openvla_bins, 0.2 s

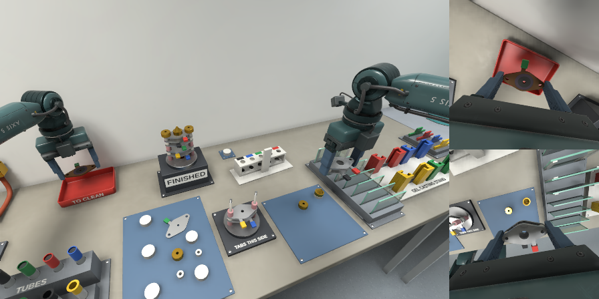R 284 39 525, 0 80 60, 93 -21 29, 82. L -429 58 627, 0 80 61, 83 -34 45, 82. Base. Head 0 37. Camera 505, 0 -80 -60

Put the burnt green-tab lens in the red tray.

128 128 128 128 128 128 172 128 131 131 128 128 128 171 128 128 128 128 128
